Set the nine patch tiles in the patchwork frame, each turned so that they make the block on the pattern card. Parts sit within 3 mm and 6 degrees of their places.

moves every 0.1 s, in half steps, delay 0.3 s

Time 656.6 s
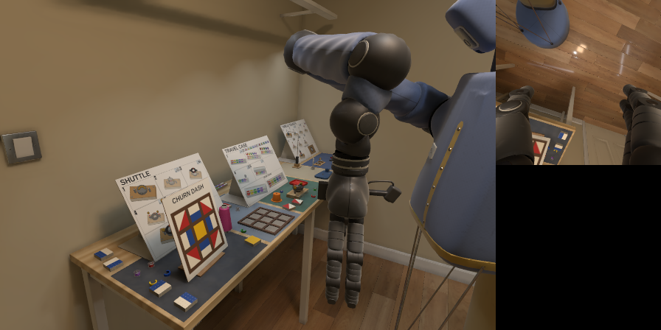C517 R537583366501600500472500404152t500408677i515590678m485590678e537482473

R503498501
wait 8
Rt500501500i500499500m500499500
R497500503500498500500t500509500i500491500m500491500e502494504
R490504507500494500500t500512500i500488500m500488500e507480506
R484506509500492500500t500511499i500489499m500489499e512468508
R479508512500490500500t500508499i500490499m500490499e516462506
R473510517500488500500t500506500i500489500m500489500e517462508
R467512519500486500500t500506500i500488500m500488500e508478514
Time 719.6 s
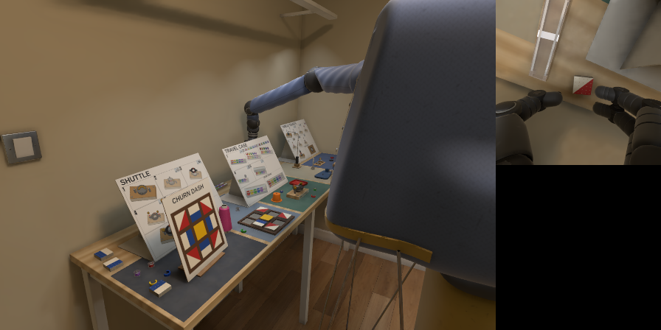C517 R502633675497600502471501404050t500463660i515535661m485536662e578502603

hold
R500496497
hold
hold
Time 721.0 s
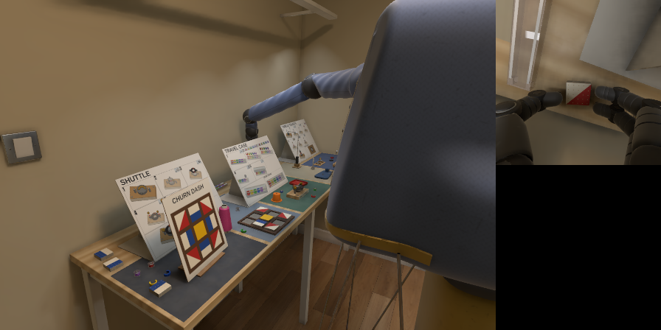C517 R501642675498600502469501405050t500463660i515535661m485536662e575508603

Rt500504499i500494499m500496499
Rt500506500i500495500m500494500
Rt500502499i500499499m500499499
Rt500503499i500499499m500499499
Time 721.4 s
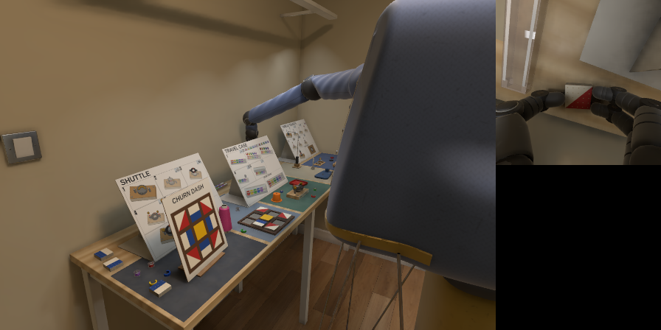C517 R501644675498600502469501405040t500468658i515530660m485531661e575509603

R503494498
R502476499500498500500t500504499i500498500m500498500
R503454500500496500500
R504424505498492501500m500498499
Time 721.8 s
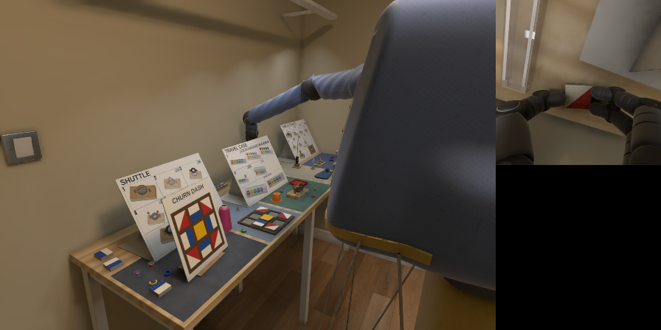C517 R501643675498600502469501405037t500470659i515529660m485529660e575509603

R506400511497488502500i500497499m500497499
R506382511497484502500
R504374505497482502500
R500372497496482501500
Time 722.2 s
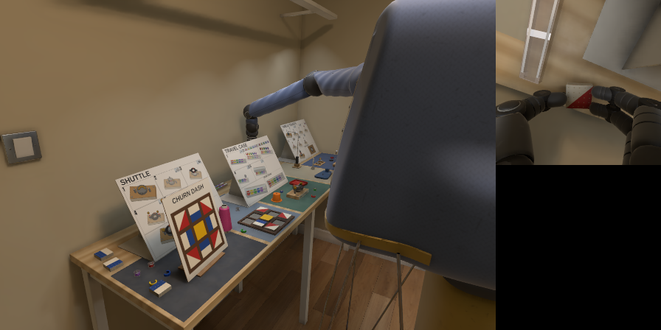C517 R502629677496600501475500403037t500470659i515530660m485530660e579501604

R499372488497484500500
R496376475497482500500
R499380463498478497500e495442491
R498386441498468497500e505438491
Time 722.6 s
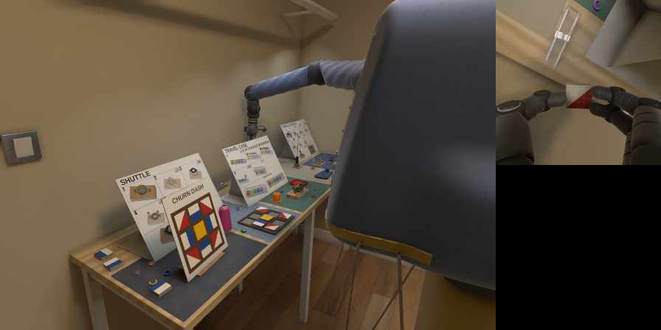C517 R501598677494600498490497401037t500470659i515530660m485529660e583488603

R497396421498460497500
R503420409499456496500
R506442400499452496500
R508462395500450497500
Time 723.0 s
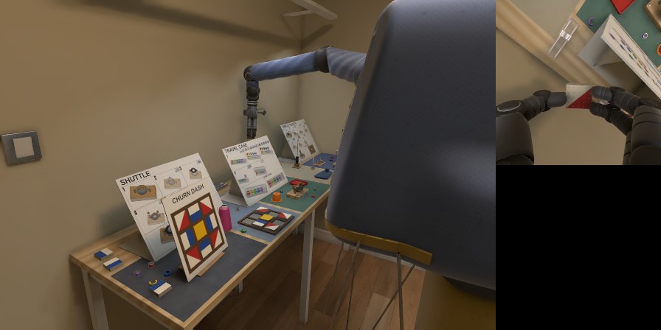C517 R501575663496600496516497401037t500470659i515530660m485529660e591474602

R511478396499452498500e536486498
R513490392499452498500
R513498392499450498500
R511506393499450498500
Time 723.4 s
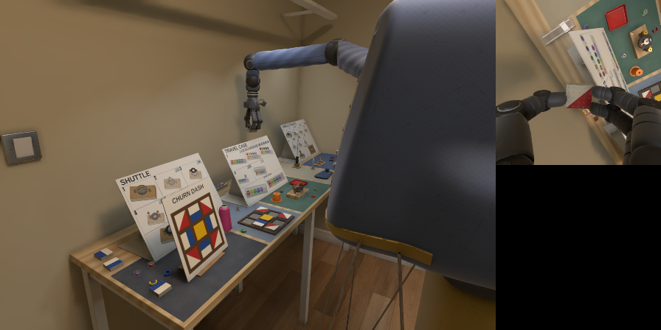C517 R503568641498600497550498414037t500470659i515530660m485529660e602469602

R508512393499452498500
R508518393500452500500e517502499
R507524394500452500500
R507530394500452500500
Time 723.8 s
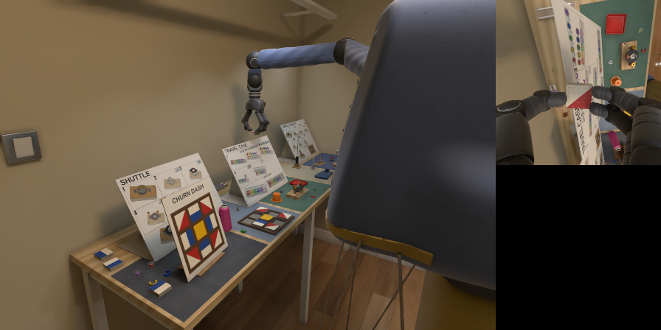C517 R505570618500600498579499438037t500470659i515530660m485529660e610469602

R504534396498452501500
R502540398497452500500
R500546402499452498500
R497550401498452501500
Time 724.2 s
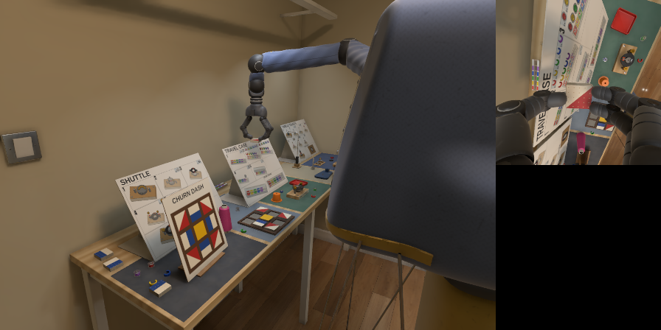C517 R506576599500600499594500467037t500470659i515530660m485529660e612470602

R496554400498452501500
R495560398498452501500
R492564400498452501500
R492568400498452501500e440514501
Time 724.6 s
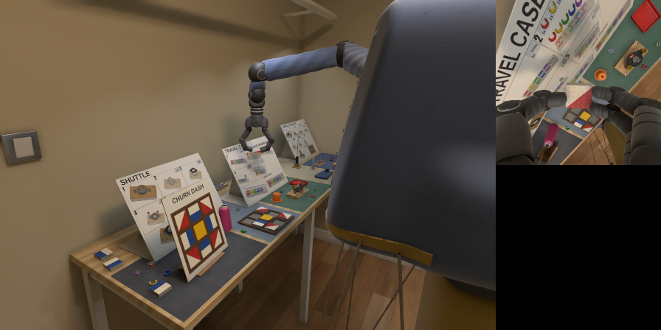C517 R505589575501600500600499508037t500470659i515530660m485529660e606473602

R492570400498452501500
R489574400500452503500
R487578401500452503500
R484580404498454501500e407534491
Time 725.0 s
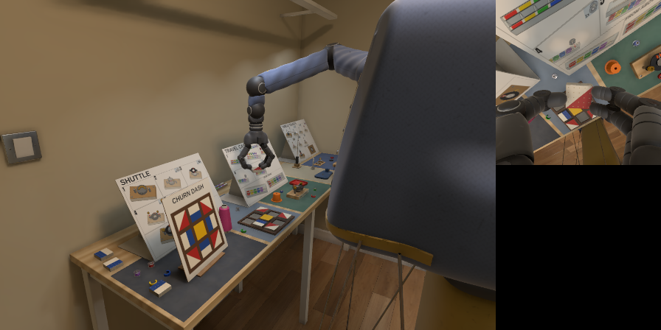C517 R504603556501600500592500540037t500470659i515530660m485529660e591475602

R482578408498458501500e402536484
R478572419500464500500e405542482
R478564431501470502500
R480554447500478503500e454564493
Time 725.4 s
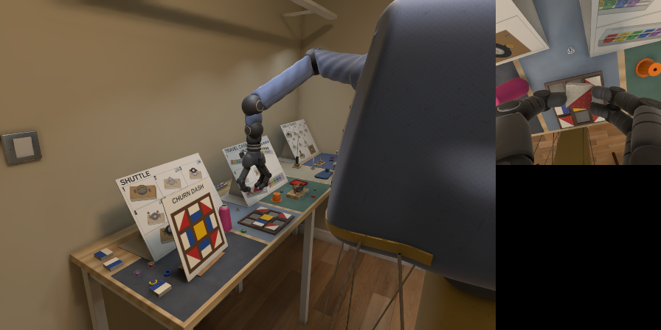C517 R500623533501600500570500572037t500470659i515530660m485529660e568482599

R484546462498486501500e476570498
R491534479498492501500
R496522488
R500510493
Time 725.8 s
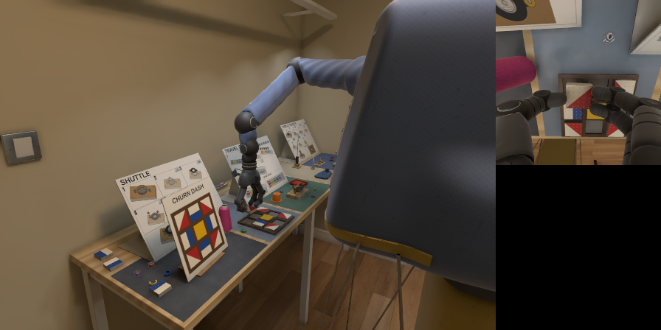C517 R495634524501600500559500581037t500470659i515530660m485529660e554494596

hold
hold
hold
hold
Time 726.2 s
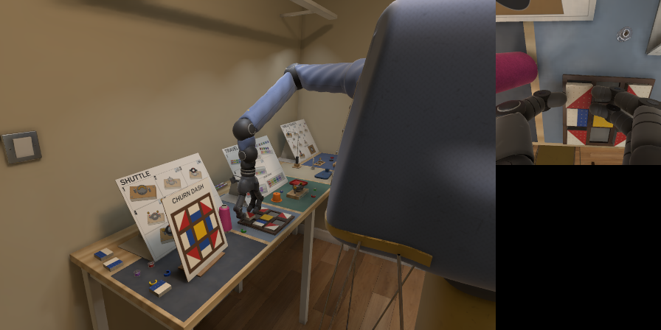C517 R495637522500600500557500582037t500470659i515530660m485529660e552497596

hold
hold
R500498497
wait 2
R502502499500498500500
R502506499500496500500
R500510497
R500512497
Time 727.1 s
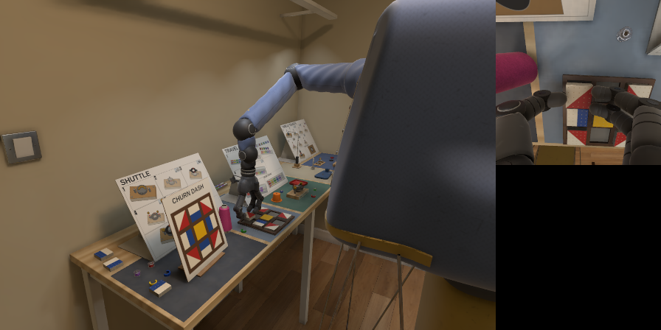C517 R495638522500600500557500582037t500470659i515530660m485529660e552497596

R502510496
R502508496
R500506497
hold
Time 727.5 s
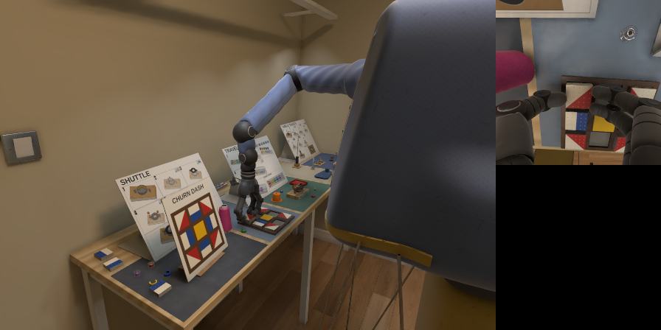C517 R495641522500600499556500583037t500470659i515530660m485529660e552499596

R502500499
hold
hold
hold
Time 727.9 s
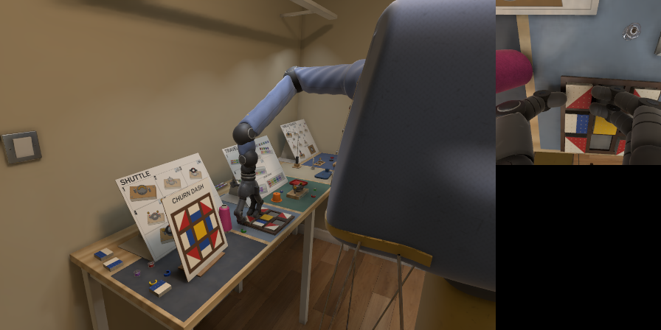C517 R495642522500600499556501583037t500470659i515529660m485529660e552500596

R499496498t500502499i500499500m500499500
Rt500499500i500499500m500499500
R500496497t500498500i500502500m500502500
Rt500497500i500503500m500503500
Rt500496500i500504500m500504500
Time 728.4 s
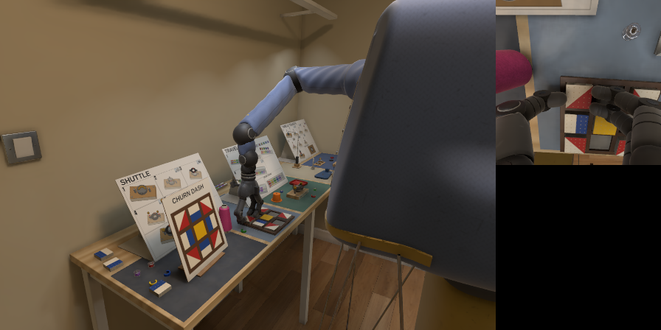C517 R495642523500600499556501583037t500470659i515529660m485529660e552500596

Ri500502500
R500494497
R501478494
R501460484500496500500
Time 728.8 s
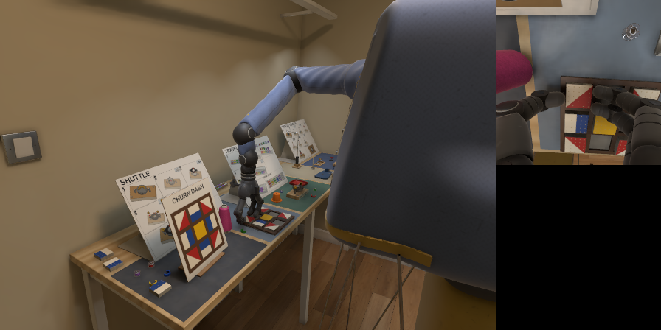C517 R495642522500600499556501583044t500466659i515533660m485533661e552500596

R499444463500488500500
R499436440502482499500e461456482
R496436412502476499500
R491442393502468499500
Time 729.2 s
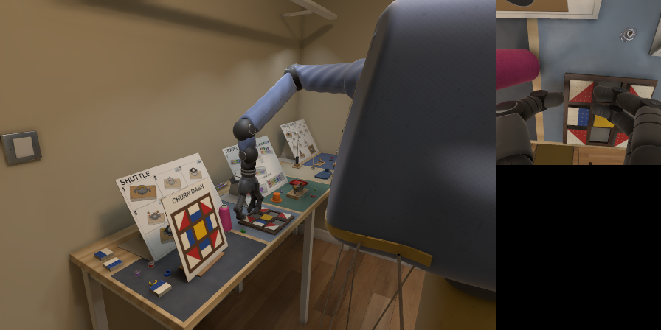C517 R495634519499600499553501585045t500466659i515533660m485533661e550496595

R488452383502464499500e402474444
R486460380499464498500e398478432
R481470376499464498500e394482425
R476476377500462500500e394486418
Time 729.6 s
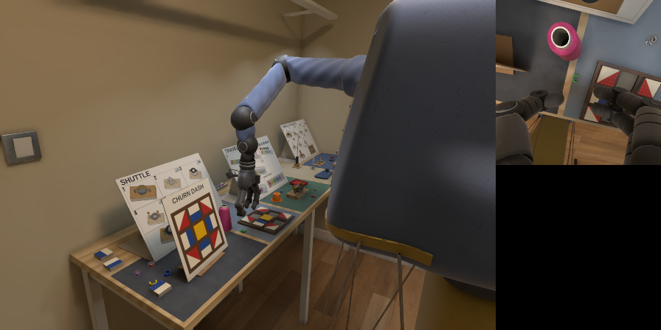C517 R493621494500600500529500596045t500466659i515533660m485533661e531487584

R472482375500462500500e399492414
R468486376499462498500e405496406
R463488380499462498500e413498400
R460490379498462501500e420500400
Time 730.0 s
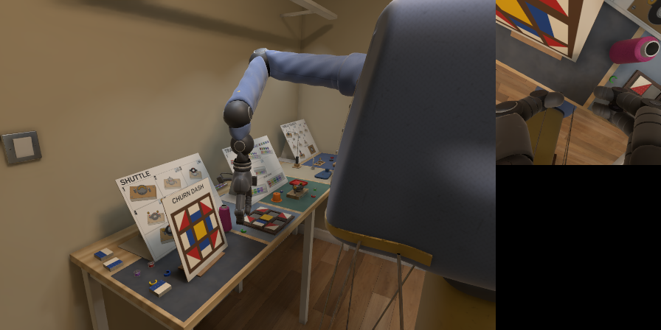C517 R488616470500600500503500600045t500466659i515533660m485533661e506483563

R456492380498462501500e429502401
R455494383500462500500e435504399
R450496382498460501500e442504398
R445500386498460501500e449502398
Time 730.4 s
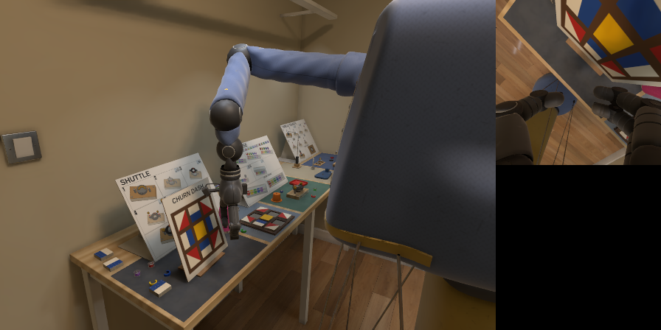C517 R479615443500600500474500597045t500466659i515533660m485533661e486482539

R436504390498460501500
R428508399498458501500
R417516428500462503500
R407526458500466503500
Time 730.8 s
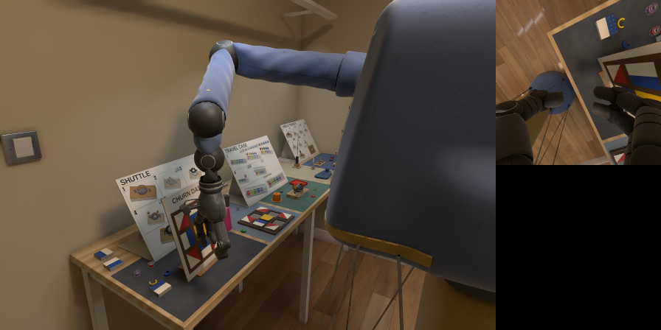C517 R464615415501600500442501582045t500466659i515533660m485533661e474483514

R406534499498474501500
R409540532498480501500
R423544547500486503500
R438542548500492503500
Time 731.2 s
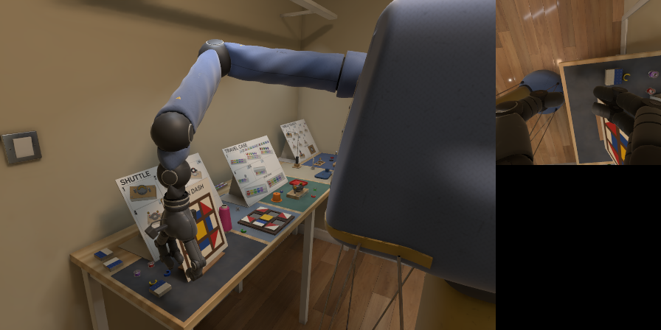C517 R446620407501600500426501567045t500466659i515533660m485533661e469485500

R454538538500496503500
R469534529500496503500
R485528517
R495520509
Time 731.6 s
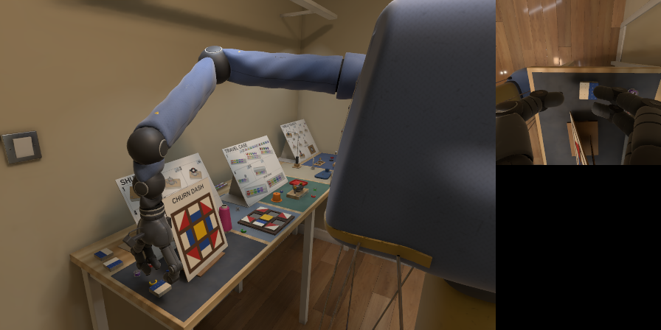C517 R432630416501600500420501560045t500466659i515533660m485533661e469490502

R498510504
hold
hold
hold
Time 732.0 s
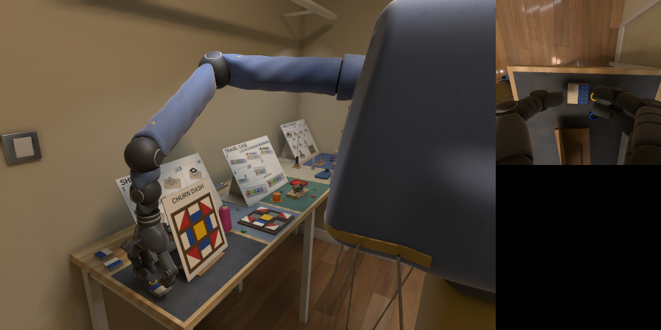C517 R429635419501600500420501559045t500466659i515533660m485533661e469493503

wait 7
R508508507
R514516512
R510522507
R503526500
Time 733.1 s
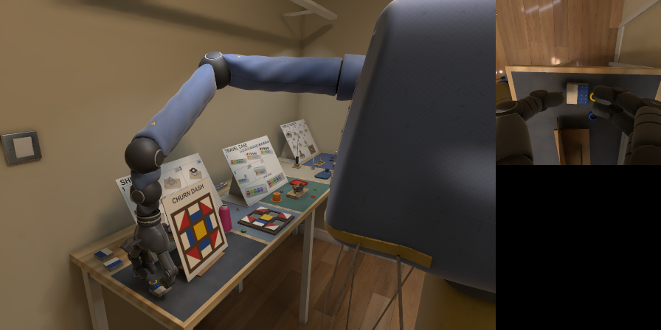C517 R429635419500600500420500560045t500466659i515533660m485533661e469494504

R500524497
R500516497t500502500i500495500m500495500
R502508499t500503500
Rt500506500i500495500m500494500
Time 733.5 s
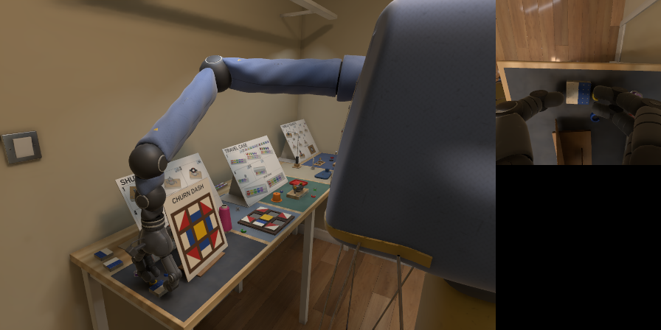C517 R431641421500600500420501560045t500466659i515533660m485533661e469497504

Rt500501500i500499500m500499500
R502498499t500502499i500498499m500498499
Rt500503498
Ri500497499m500498499
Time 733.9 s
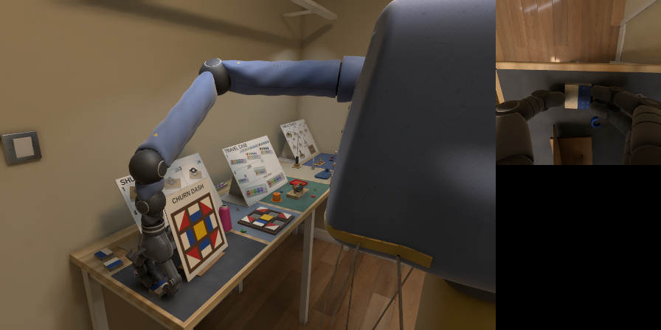C517 R431643421500600500420500560037t500469659i515528660m485528660e469498504

R502496499t500504499
R497480500500502500500
R490460500500506500500
R475442507500518500500
R461430515500530500500
R455430524500540500500
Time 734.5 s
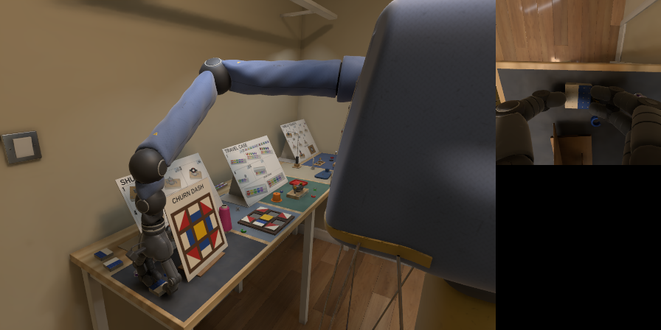C517 R430640421500600500420500561037t500469659i515528660m485528660e469496505

R454434533500546500500
R460440540500548500500
R471446545500548500500
R485452552500548500500
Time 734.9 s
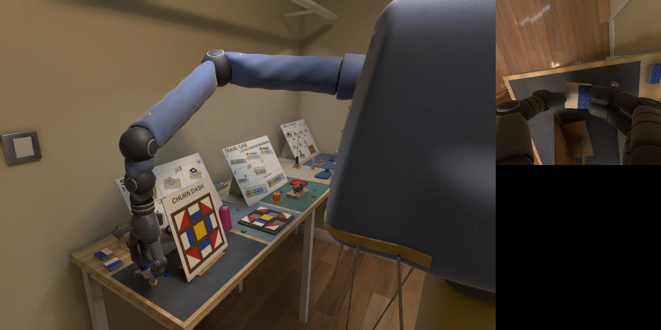C517 R422626426500600499438500579037t500469659i515528660m485528660e472489509

R495456559502546499500
R507462565502546499500
R516466571501548502500
R527472575501548502500
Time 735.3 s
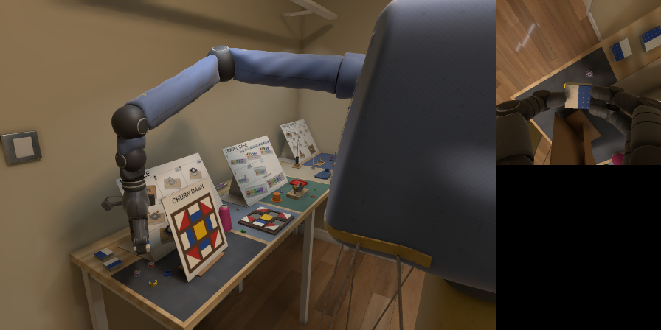C517 R416615437500600499471501596037t500469659i515528660m485528660e476486519

R534476580500548500500e541474567
R539480581499546498500e545456561
R546480583500546497500
R552484584500548497500
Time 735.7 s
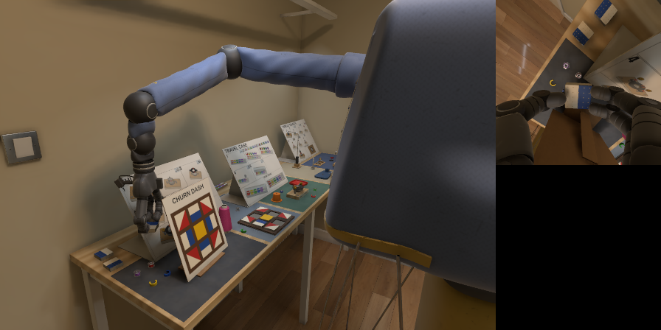C517 R420608453499600500508500600037t500469659i515528660m485528660e484482535

R552488584500548500500
R556490583500546500500
R561492579502546499500
R563494575500546497500e566496566
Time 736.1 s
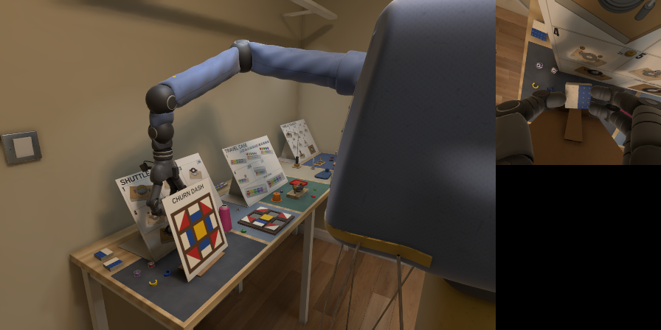C517 R430605473500600500543501590037t500469659i515528660m485528660e497479553

R564496574500548497500e565472556
R565496571500548500500e569474553
R567500567500546500500e575494558
R568504566499546498500
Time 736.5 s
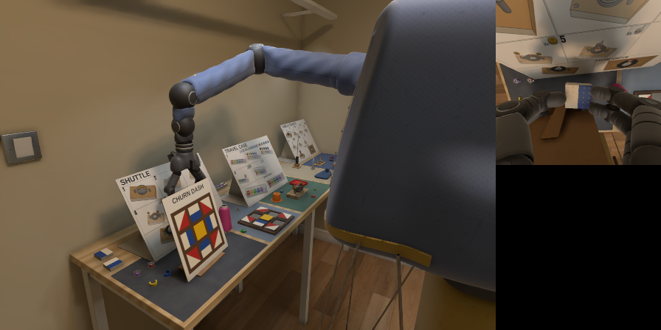C517 R444604491500600500572501569037t500469659i515528660m485528660e512477568

R572506564500548497500
R571510559502548499500
R571516556502546499500
R573522552499546498500e577524544
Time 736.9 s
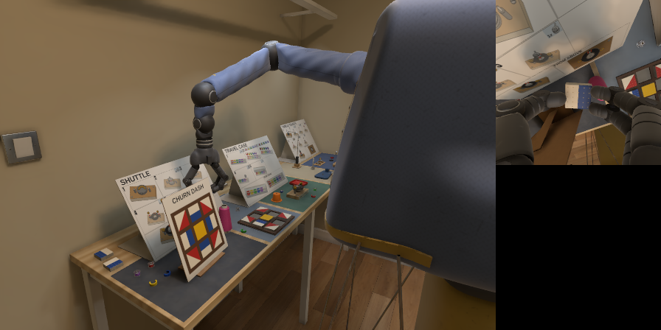C517 R461604509499600499594501534037t500469659i515528660m485528660e529477581

R572526548500546500500e577524541
R574536544502546499500e576532540
R574546541500548497500e572542535
R570552535500546497500e567544532
